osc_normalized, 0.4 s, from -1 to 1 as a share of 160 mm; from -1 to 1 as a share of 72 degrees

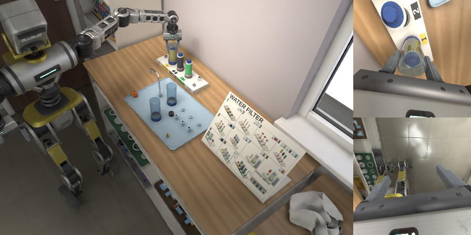R 288 -283 299, 0 0 -100, 0 -100 0, 110. L 131 760 143, 0 0 -100, -72 -70 0, 56. Base. Camera 1129 -305 1111, -45 50 -74, 74 67 0

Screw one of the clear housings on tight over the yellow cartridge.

[0.000, 0.000, 0.000, 0.000, 0.000, 0.000, -1.00, 0.002, 0.000, -0.003, 0.000, 0.000, -0.635, 0.09, 0.000, 0.000, 0.000]
